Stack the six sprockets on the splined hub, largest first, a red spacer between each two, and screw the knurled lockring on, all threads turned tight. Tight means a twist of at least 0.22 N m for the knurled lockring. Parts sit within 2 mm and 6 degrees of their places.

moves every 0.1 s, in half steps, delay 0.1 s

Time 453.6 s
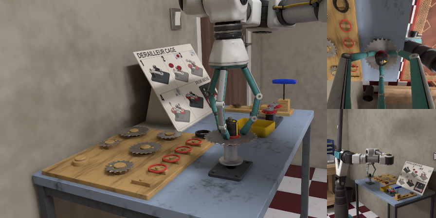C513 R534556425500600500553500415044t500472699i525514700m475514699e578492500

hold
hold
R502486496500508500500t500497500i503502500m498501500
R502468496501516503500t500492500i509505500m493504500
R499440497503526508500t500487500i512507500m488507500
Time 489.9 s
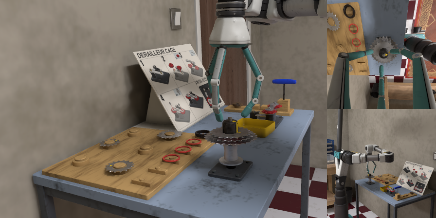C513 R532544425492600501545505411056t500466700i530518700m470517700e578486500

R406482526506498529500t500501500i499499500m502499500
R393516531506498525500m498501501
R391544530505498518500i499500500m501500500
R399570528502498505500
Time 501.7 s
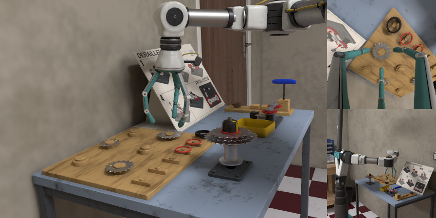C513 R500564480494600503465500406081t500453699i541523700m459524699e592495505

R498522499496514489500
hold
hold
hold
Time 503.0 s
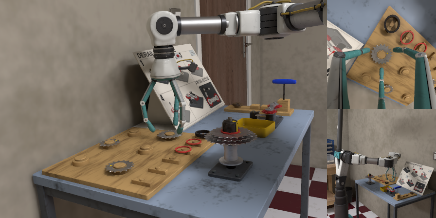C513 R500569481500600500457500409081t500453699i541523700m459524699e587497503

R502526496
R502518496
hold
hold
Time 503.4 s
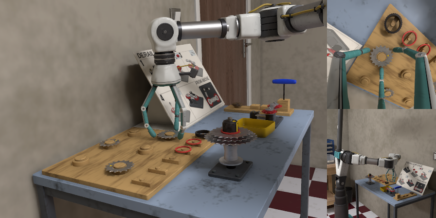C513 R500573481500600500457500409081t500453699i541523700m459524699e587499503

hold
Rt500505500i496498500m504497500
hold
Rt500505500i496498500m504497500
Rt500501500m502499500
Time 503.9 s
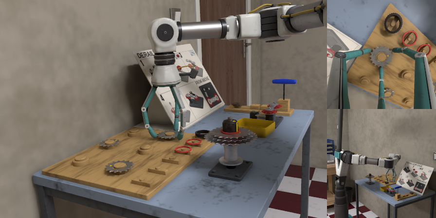C513 R500573481500600500457500409075t500457699i538522700m462522699e587499503

Rt500505499i493496499m507496499
Rt500508499i490494499m510495499
Rm510494499
hold
Ri491495498
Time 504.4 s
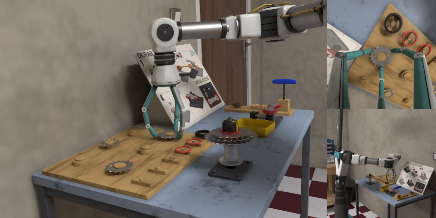C513 R500573481500600500457500409070t500459699i536521700m464521699e587499503

hold
hold
R502486496502492505500
R505470494504486511500
R513444482509480519500
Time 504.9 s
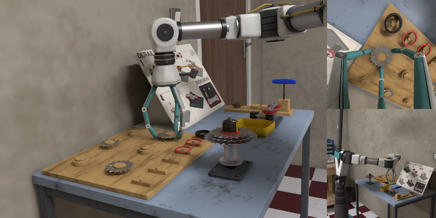C513 R500573481500600500458500409070t500459699i536521699m464521700e588499503

R524428467514478526500t500496501i503502501m498502500
R538414443518478533500m494504501e561466515
R543422436516482532500
R532448451512488521500
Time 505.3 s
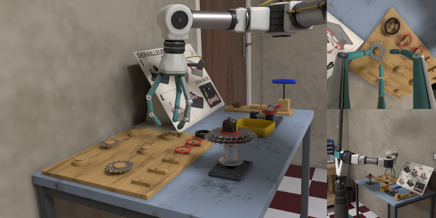C513 R501564478489599505467501406059t500463699i531518699m470517699e595495506

hold
R505494489
hold
hold
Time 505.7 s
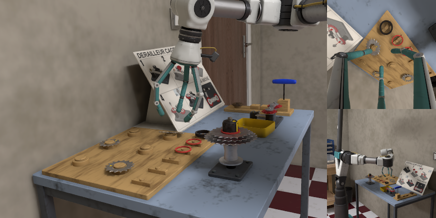C513 R505556472477597510473504404067t500460700i535520699m466520699e600492507

R490506498498504495500t500499500m499501500
R477516498495508491500t500493500i506503500m494504500
R460530497492512483500t500493500m493504500
R451542497488516479500i505503500
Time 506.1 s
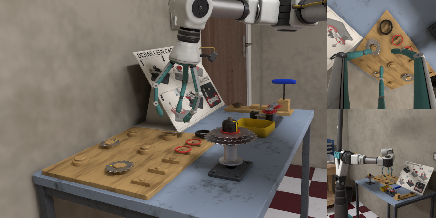C513 R505556472478597510472504404067t500460699i535520699m466520699e598492506

R453546498487518476500t500498500
R459548498487520476500
R474540499488518479500
R485530499491514482500
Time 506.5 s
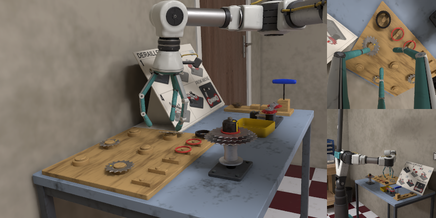C513 R498562472490599505465501406081t500453700i540523699m459524699e586495503

R494518499
R499510497
hold
hold
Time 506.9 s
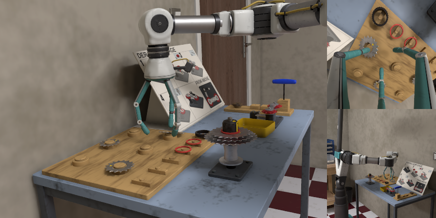C513 R496567472500600500458500409081t500453700i540523699m459524699e581497501

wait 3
R499506497
R499512497
R499516497500502500500
R499516497
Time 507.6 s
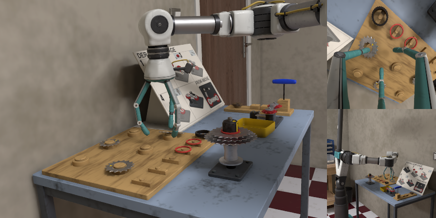C513 R496568472500600500458500409081t500453700i540523699m459524699e581497501

R500512496
R501510494
R500506491
R499502488
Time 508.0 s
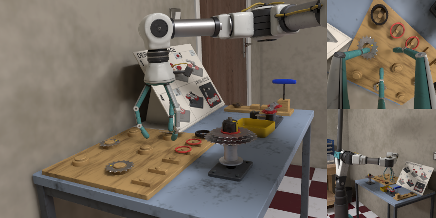C513 R496570472500600500457500410081t500453700i540523699m459524699e581498501

R497500488
R496500485
R496500485
R496500485
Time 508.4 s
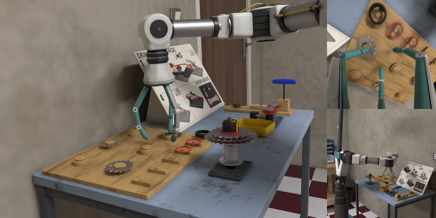C513 R495570470500600500457500410082t500452700i540523699m459524699e580498501

R498502486
R498502486
R497502488
R497500488t500501500
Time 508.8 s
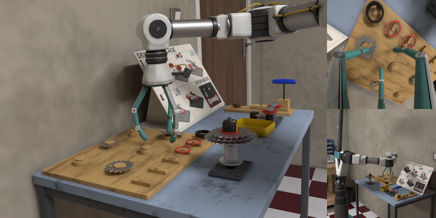C513 R494570468500600500457500410082t500452700i540523699m459524699e579499500

R498500490
Rt500502500
R499500493
hold
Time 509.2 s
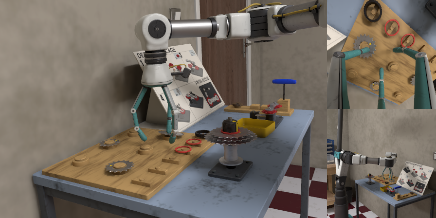C513 R494570467500600500457500410082t500452700i540523699m459524699e578499500

hold
hold
hold
R502502496
R502504496
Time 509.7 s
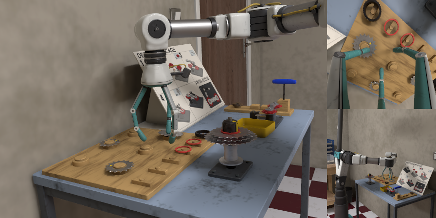C513 R494570467500600500457500410081t500453700i540523699m459524699e578499500

R500504496
R498504495
R496504494
R496504494
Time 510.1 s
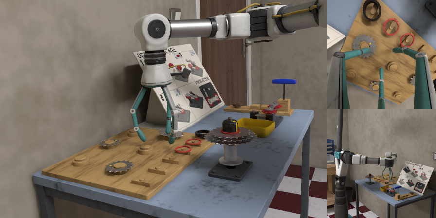C513 R494570467500600500457500410081t500453699i540523699m459524699e577499500

R496504494
R495504496
R495504496t500502500
hold
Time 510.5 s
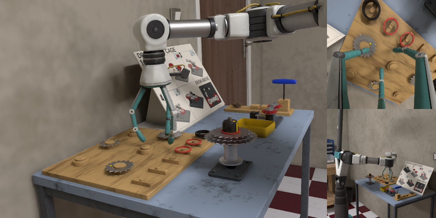C513 R493570466500600501457501410082t500452699i540523699m459524699e576499499

hold
hold
Rt500499500
hold
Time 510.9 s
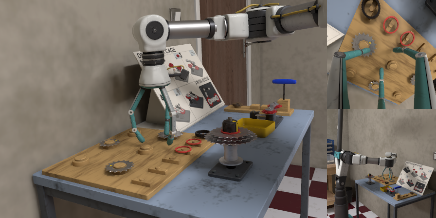C513 R492571466500600500457500410081t500454699i540523699m459524699e576499499

R502500496
hold
R504494500
R507484508
R516476523
R526476543
R534484556
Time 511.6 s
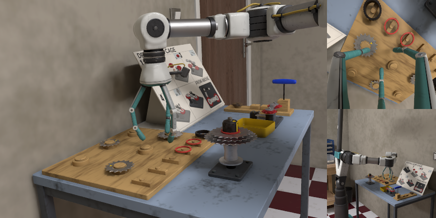C513 R493569468500600500457500410081t500453699i540523699m459524699e578498500

R536494561
R531500552
R523502540
R515502525
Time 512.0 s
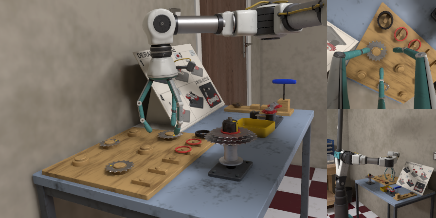C513 R498567476500600500457500410081t500453699i540523699m459524699e585497503

hold
hold
hold
hold
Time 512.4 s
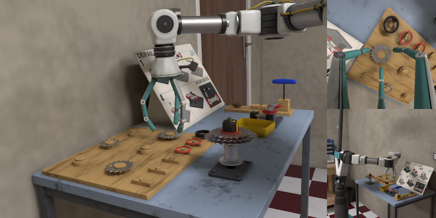C513 R500567480500600500457500410081t500453699i540523699m459524699e587497503

hold
hold
R502500496
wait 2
R503510499
R503518499
R503526499
R502528496
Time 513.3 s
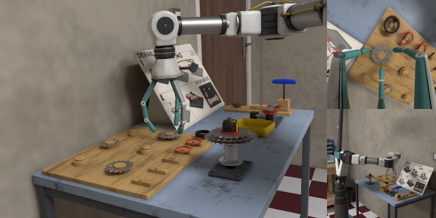C513 R500569481500600500457500410081t500453699i540523699m459524699e588498504

R502526496
R502520496
hold
hold
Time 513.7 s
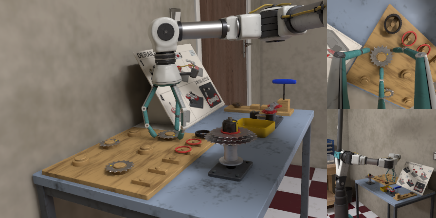C513 R500573481500600500457500410081t500453699i540523699m459524699e588499503

hold
Rt500505500i496497500m504497500
hold
Rt500505500i496498500m504498500
Rt500501500
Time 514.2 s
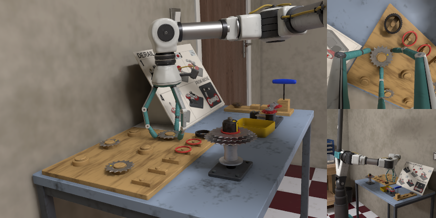C513 R500573481500600500457500410074t500457699i538521699m462522699e588500503

Rt500505499i493496499m507496499
Rt500507499i490494499m510494499
Rt500508499
Rm510494499
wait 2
R502496496
R502492496
R502486496
R502482496
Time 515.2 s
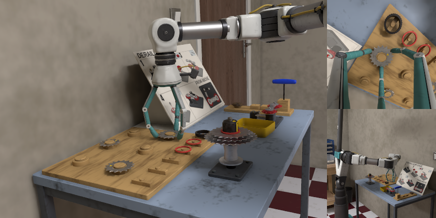C513 R500573481500600500457500410070t500459699i536520700m464521700e588499503

R501478498e492490498
R501478498
R502480496
R502484496
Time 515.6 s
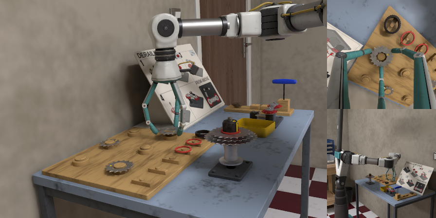C513 R500570481500600500457500410070t500459699i536520700m464521700e588498504

R500488496
hold
hold
hold
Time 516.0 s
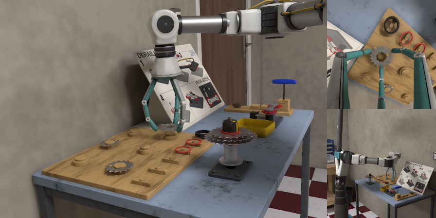C513 R500567480500600500457500410070t500459699i536520700m464521700e588497504

hold
R502486496502494505500
R505470494504488511500
R516450481509484519500
R529436463514484526500
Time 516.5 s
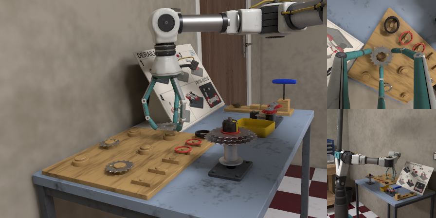C513 R500567480499600500458500409070t500459699i536520700m464521700e589496504

R543430436518484533500
R556428414520484538500
R566436396520484538500
R571444387519482535500
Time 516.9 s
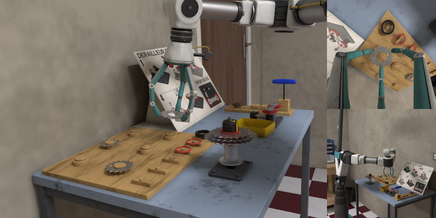C513 R503557475484598507466501406070t500459699i536520700m464521700e599492506

R572452384517480526500e523478502
R571458381514478513500e492474498
R570464380508476497500e458472491
R568468379503476484500e434474489
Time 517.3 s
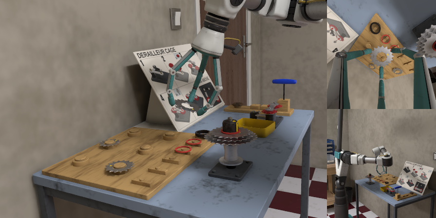C513 R515546457464592515476507403070t500459699i536520700m464521700e604488507

R564474382498478472500e418478486
R562482386492480465500e409484477
R556494396488482459500e412496476
R547506409486484458500e422508477
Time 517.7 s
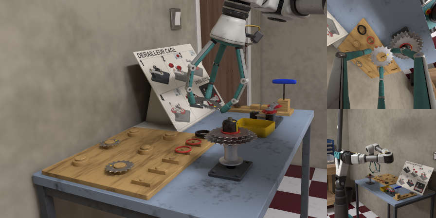C513 R526542438472595511490509401070t500459699i536520700m464521700e591483504

R534522432486484460500
R521536455487482463500
R512538475490484473500
R506534487493486486500
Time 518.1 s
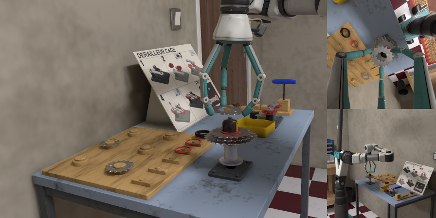C513 R533544427491599504499504400070t500459699i536520700m464521700e579485501

hold
R503510495498494499500
R500504496
hold
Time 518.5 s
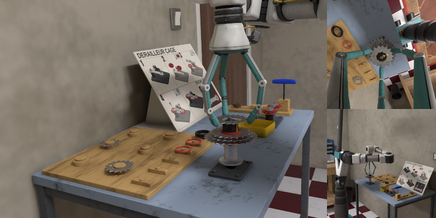C513 R534549425500600500506500400070t500459699i536520700m464521700e578488500

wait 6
R502502496
R502504496
R502506496
R502508496
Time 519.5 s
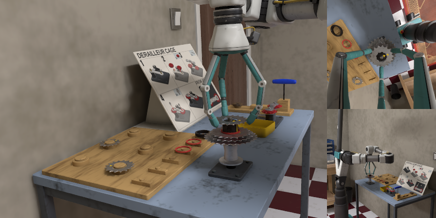C513 R534549425500600500507500400070t500459699i536520700m464521700e578488500

R502508496
R502508496
R502508496
R500508496
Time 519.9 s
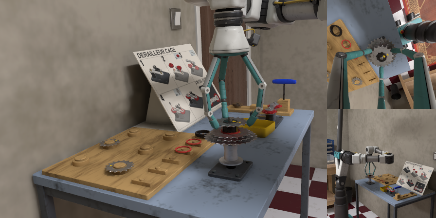C513 R534550425500600500507500400070t500459699i536520700m464521700e578489500

R500508496
hold
hold
hold
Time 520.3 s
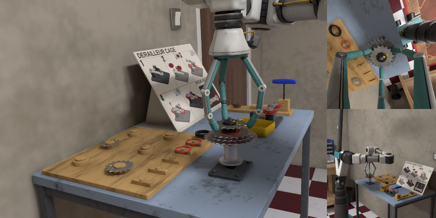C513 R534551424500600500507500400070t500459699i536520700m464521700e578490500

R502500496
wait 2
R502502496
R502506496
R502510496
R500512496
R500512496
